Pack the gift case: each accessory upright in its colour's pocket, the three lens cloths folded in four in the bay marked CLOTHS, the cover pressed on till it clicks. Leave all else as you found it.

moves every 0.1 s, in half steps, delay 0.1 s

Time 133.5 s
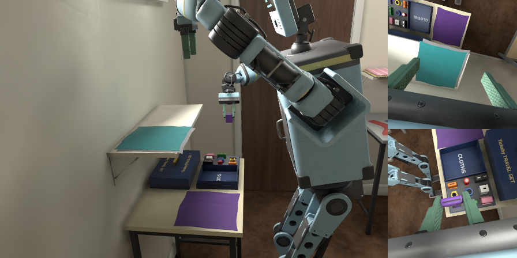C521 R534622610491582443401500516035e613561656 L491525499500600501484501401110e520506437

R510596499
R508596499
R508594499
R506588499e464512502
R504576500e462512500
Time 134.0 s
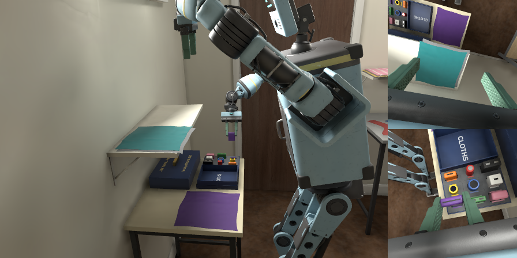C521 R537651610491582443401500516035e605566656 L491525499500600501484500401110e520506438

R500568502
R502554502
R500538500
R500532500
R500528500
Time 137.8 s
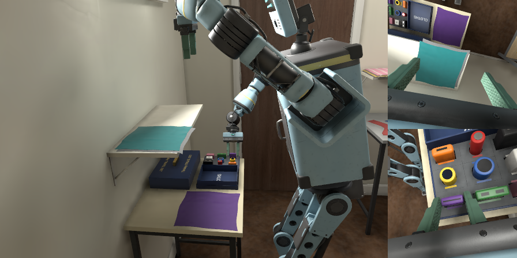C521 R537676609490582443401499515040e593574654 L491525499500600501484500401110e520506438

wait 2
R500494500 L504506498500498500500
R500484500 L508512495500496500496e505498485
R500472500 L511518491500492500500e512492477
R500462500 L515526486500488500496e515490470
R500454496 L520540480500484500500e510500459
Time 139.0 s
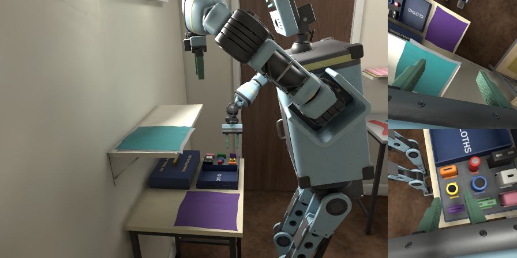C521 R535661603491584446401499516044e596568656 L499546492501600500512500401091e523510419

R481490450508500499500 L520586476502466498500e504526459
R483490449508500497503 L520586476502466498495e506522461
R483490449508500497500 L520586476502468498500
R483490451510500499500 L520588478502468496494
R483492449510500497500 L516590478500466496500
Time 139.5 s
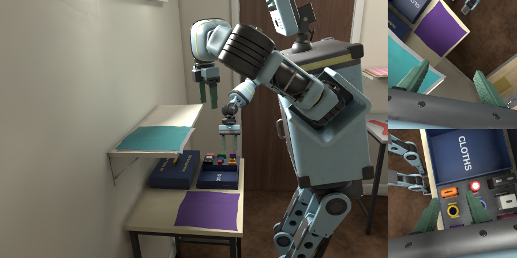C521 R531658591492588452401500516047e588569654 L504568486502600502539501408080e524516410

R481492448508500497500 L514586480502466498496e500526476
R481494448508500499500e440500484 L513586485502468498500e498526480
R483496447510500499500e438498478 L509586487502468498495e492530485
R482496445510500497500e437502474 L505588489502466498500e491532487
R480498444508500497500e437506470 L503588492504466498497e489532491
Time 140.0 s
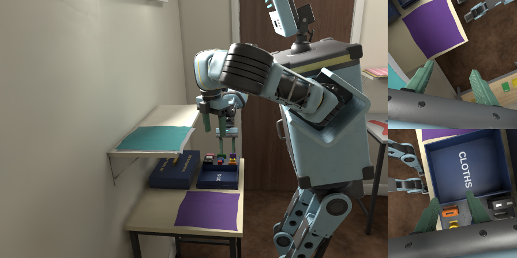C521 R526657577493592461401500516047e573569650 L508592481505600504566500425065e522525404

R482504443510500497500e434510464 L503594494504468498500e483538496
R482502441510500499503e436508460 L500588496504468500496e484536500
R482502440510500499500e435508456 L496586498504466500500
R482506441510500499500e437510452 L496588498504468498496
R482504441510500499500e439510448 L494590499504468498500e480558502
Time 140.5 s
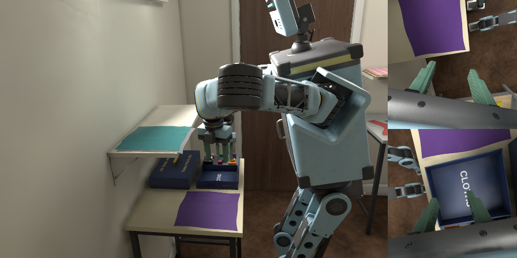C521 R520657559495595470401500516050e551572636 L508620479505599509588500453054e517537404

R480504442510500499500e440508446 L492590501504468500500e482570498
R480508442508500497500e444510441 L492592501504470500500e484570500
R479512446508500499500 L490590501504474500496e490576499
R477520450510500499500 L484592502502478500500e490574505
R475526454508500499500 L482592502502484500500e487560515
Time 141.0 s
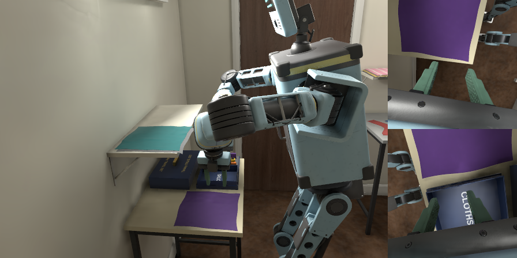C521 R515659545496597478401500516050e539574623 L506642479504599513597500476050e513553404

R472532459508500499500 L478592504
R473538467508500499500 L474588505500498502500
R471542475506500499500 L468580505
R472546483 L468574505
R475546490502500500500 L469558507
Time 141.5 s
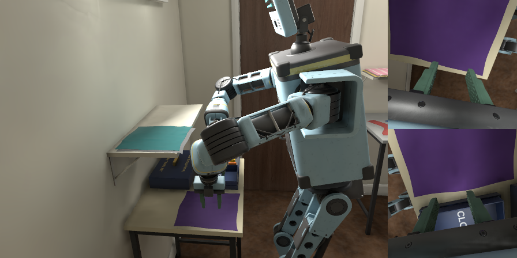C521 R508668534497599486401500516050e531580608 L500667480502599513599500484050e510568410

R480540498 L471540507e492520525
R486528501 L476526504e494510519
R492518503 L486516501
R496510500
R498502500 L498500500
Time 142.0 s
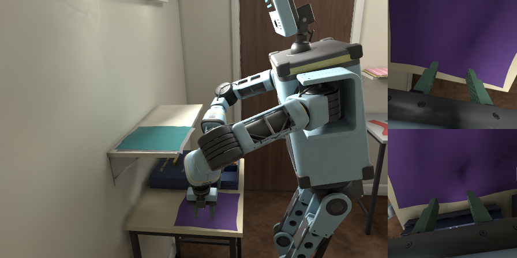C521 R503678533498599487401500516050e531586602 L493678481502599514599500483050e508574416

hold
hold
R500502500 L500502500
R500504500 L500506500
R500510498 L502510500
R498512498 L502514500
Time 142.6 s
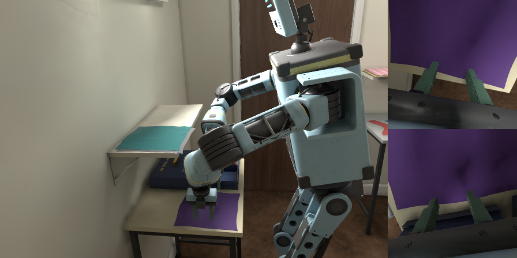C521 R503679533497599487401500516050e531587602 L493679481502599514599500483050e508575416

R498516498 L500518500
R498516500 L500520500
R498516500 L502518498500502498500
R498512498 L502514498
R498510498 L500510500
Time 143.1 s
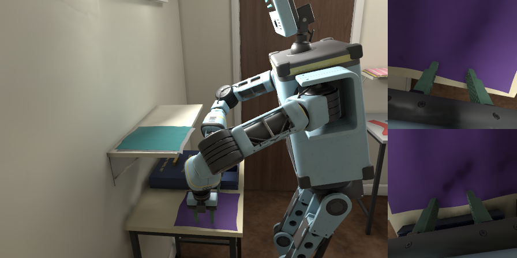C521 R502683533498599487401500516050e531590600 L493684481503599514598499483050e508578418

R500506500 L500508500
hold
R500500500
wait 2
R500502500
L500502500
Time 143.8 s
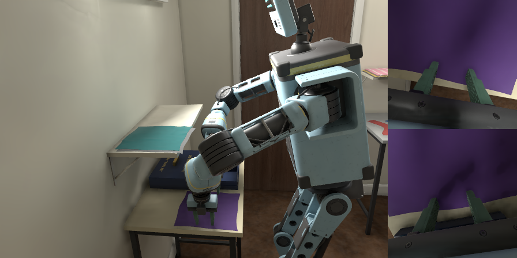C521 R502684533498599487401500516050e531590600 L493685481503599513598499483050e508579418

R500502500 L500504500
R500502500
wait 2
R500502500 L500504500
R500504500
Le505510493
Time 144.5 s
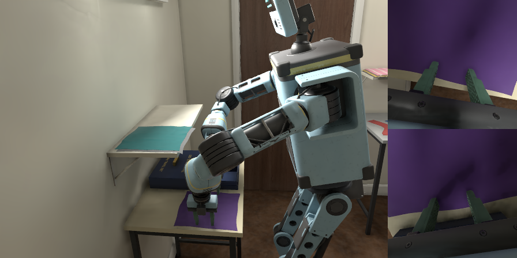C521 R502685533497599487401499516050e531590600 L493685481503599513598500483050e508579418

hold
hold
R500504500498502498496 L500504500500500500496
hold
R500504500500500500497
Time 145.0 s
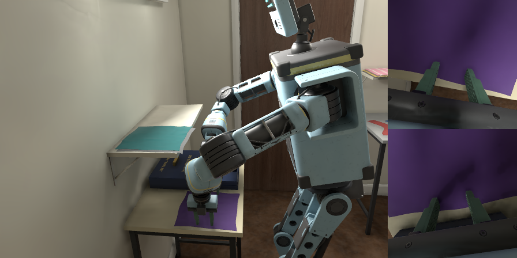C521 R502685533497599486401500517046e531591600 L493685481502599513598500483046e509580418

hold
hold
R502504500500500498496 L500504498502500500496
hold
hold
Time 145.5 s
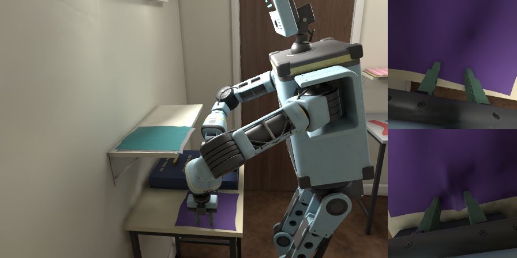C521 R502685533497599486401500516041e531590600 L493685481502599514598500483042e509580417

hold
R500504502500500500496 L500504500498500500496
hold
hold
hold
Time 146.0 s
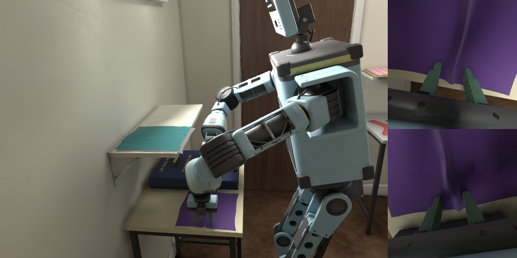C521 R502685533497599486401499516037e531591600 L493685481502599514598500483038e509580417

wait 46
R502504500500500498496 L500504498502500500496
hold
L500504500500500498497
R500504502 L500504500498500498490
L500504500500500500500
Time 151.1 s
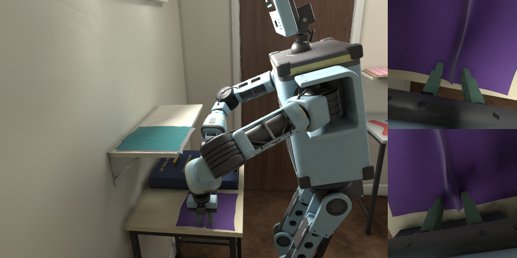C521 R502685533497599486401500516033e531591600 L493685481503599514599500483024e509580417

L502504498500500500510
hold
hold
R500504502500500500496 L500504500500500500496
hold
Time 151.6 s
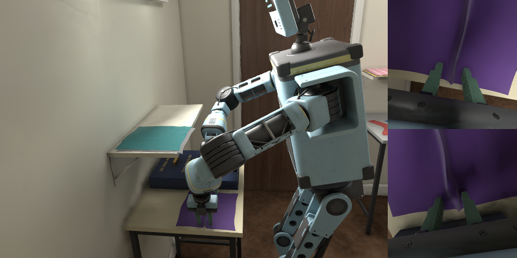C521 R502685533497599486401500516029e531591600 L493685481502599514599500483030e509580417

hold
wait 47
R502504500502500498496 L500504500500500500496
hold
R500504502500500500500
R500504502
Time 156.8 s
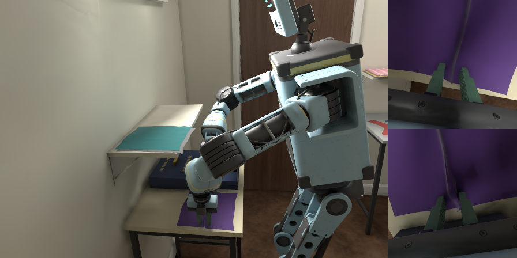C521 R502685533497599486401500516025e531591600 L493685481502599514599500483026e509580417

hold
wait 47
R500504502500500500496 L500504500500500500496
hold
L502504500500500500496
hold
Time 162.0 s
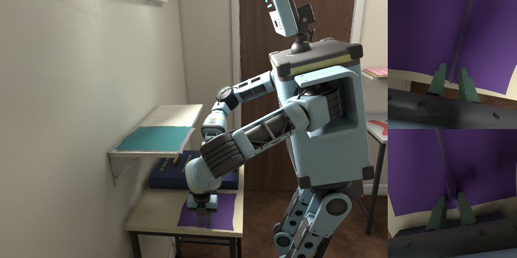C521 R502685533497599486401499516021e531591600 L493685481502599514599500483020e509580417

hold
hold
R500504502500500498496 L500504500500500498496
hold
hold
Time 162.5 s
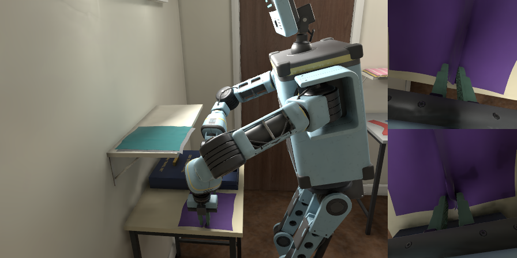C521 R502685533498599486401500516017e531591600 L493685481503599514599500483016e509580417

hold
R502504500502500500496 L500504498500500500496
hold
hold
hold
R500504502500500500497 L500504500500500500497
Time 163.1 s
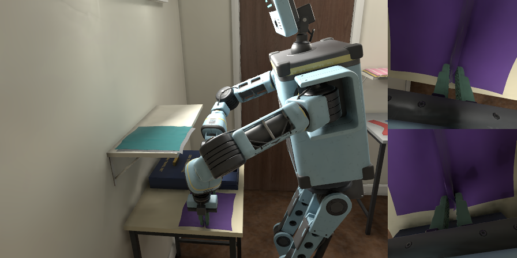C521 R502685533497599486401500516013e531591600 L493685481503599514599500483012e509580417

R500504502500500500506
R500504502500500498506 L502504498500500500497
R500504502500502498506
R500504500500500500506
R502504502500500500506
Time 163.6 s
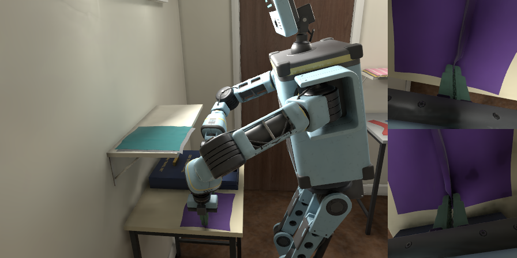C521 R502685533498599486401500516003e531591600 L493685481502599514599500483002e509580417

R502504502500500500506 L500506498500500500497
R500504502500500500506
hold
L500506498500500500506
hold
hold
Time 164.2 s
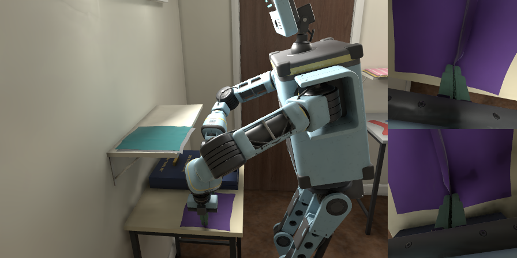C521 R502685533497599486401500516002e531591600 L493685481502599514599500483002e509580417

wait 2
R500502502 L500502498
R500498502 L500498498
R500490502502500502500 L500492500500500502500
R500484502502502504500 L500484500500500504500
R500478500501502506500 L500476500501500506500
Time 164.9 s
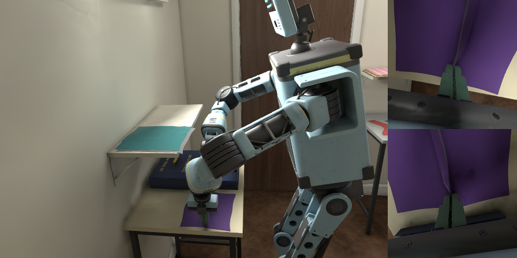C521 R502683533496599487401498517002e531589601 L493683481501599514599502483002e509579416

R500472500501500506500 L498472500501498506500
R500464502503500508500 L498466498501498508500
R500460502503502512500e495470511 L498460498501498512500
R498462500503502514500e495470511 L498460500503498514500
R496462500503502514500 L498462500504498516500
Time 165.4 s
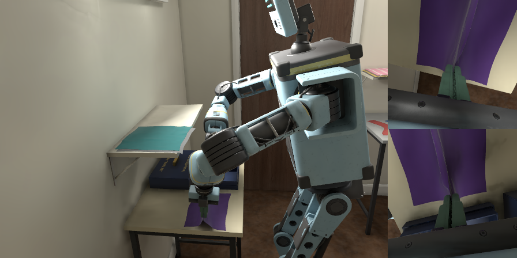C521 R502674533487598488402489517002e530584604 L493674481492598516598510484002e510575412

R496466502504502516500 L494464501502498516500e504482483
R492464503502502516500 L492464501502498516500e505482485
R490466503502502516500 L490468501502498516500e507488485
R484466504504502516500 L482466502504498518500e507490485
R478466504504504516500 L476466502504496516500
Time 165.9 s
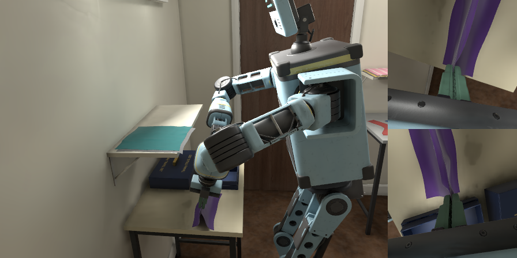C521 R500664533472596490405474519002e530579606 L491664481477596518596525486002e512571407

R472468505503502514500 L474468505501496514500
R472472505503502512500 L472470505501498512500
R474478505503502508500 L476478504501500508500
R480482504501500508500 L480484504501500506500
R484486504501500506500 L484486504501500506500
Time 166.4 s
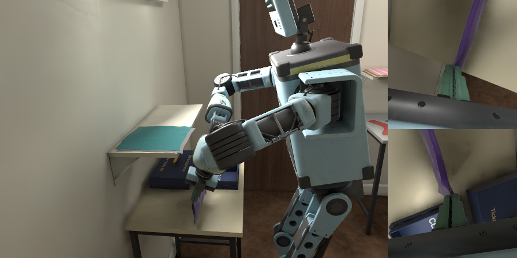C521 R493656534462592493409464520002e529575607 L484657482467592519593536489002e513568405

R490492503 L490490501
R494496501500502502500 L494494501500500502500
L496498500500498502500
R500500500
hold
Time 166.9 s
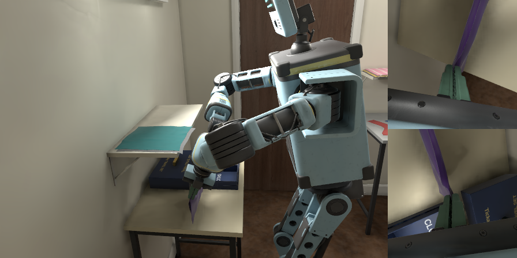C521 R491654535459591493410461521002e529574607 L482655483464591519592539490002e512567405

hold
hold
hold
hold
hold
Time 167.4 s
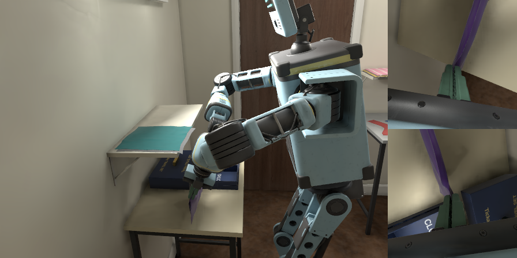C521 R491654535459591493410461521002e529574607 L482655483464591519592538490002e512567405

hold
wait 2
R502502500 L502502500
R504504500 L504504500
R508508499 L508508497
R512512499 L512512497502500500500
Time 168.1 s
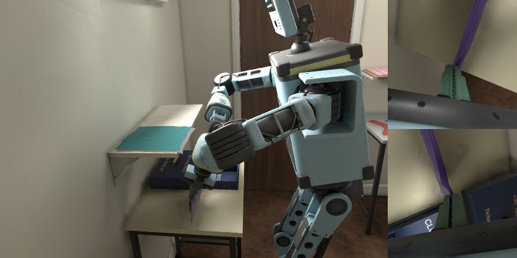C521 R491655535459591493410461521002e529574607 L482655483464591519592538490002e512568405

R518516496 L516516496
R522518496 L520518496
R524520496 L522520496
R524524498498500500500 L524524496
R524524498e504514500 L523524494502500500500
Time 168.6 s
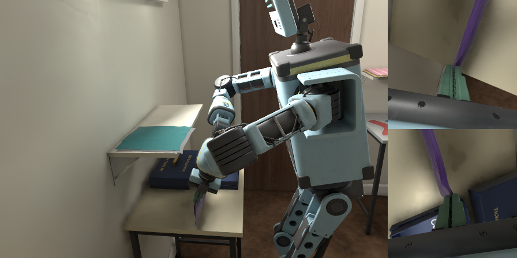C521 R496659534459591493410461521002e530578607 L487660482464591520592538490002e514571404

R524522496 L525524493
R525522493 L523522494
R526524495498500500500 L524524496
R524522498 L524522496502500500500e504514498
R524524498 L526524495e506514497
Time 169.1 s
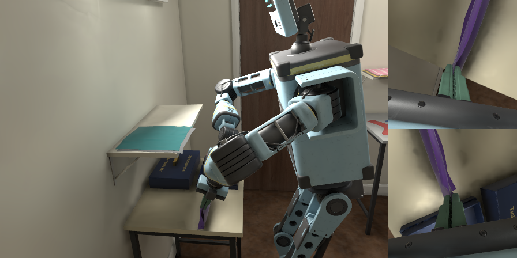C521 R503665533459591492410461521002e531583606 L494666481464591521592538490002e516576403

R524524496 L524524496
R524522496 L524522496
R526524497498500500500 L524524496
R526522495 L524522496502500500500
R524522496 L524522496
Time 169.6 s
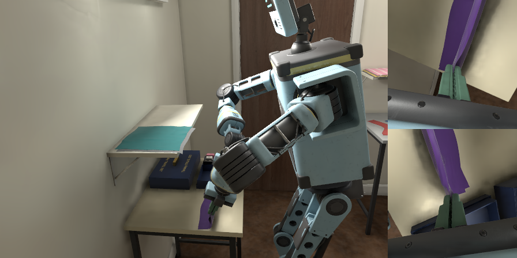C521 R509672532459591491410461522002e533589606 L500673480465591522592538491002e518581402

R524524496498500500500 L523524494
R524524496 L523524494e521532488
R524522498 L524522496502500500500e525534485
R522518498 L522518496e527532485
R516514498 L516514500e542544480
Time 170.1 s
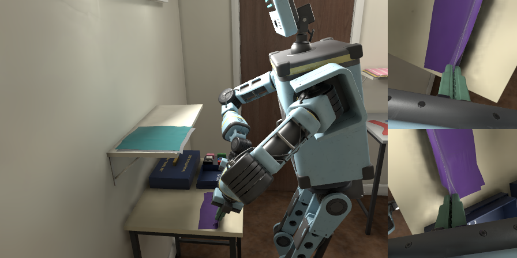C521 R517679530459590489410462522002e536596605 L508679479465591524592538491002e524590399

R512512497 L514512501e565562469
R512512497498500500500 L513510505502502500500e580574472
R512510497 L511510505e588576477
R508506499 L507508493e591566483
R506506499 L505506491e592562491
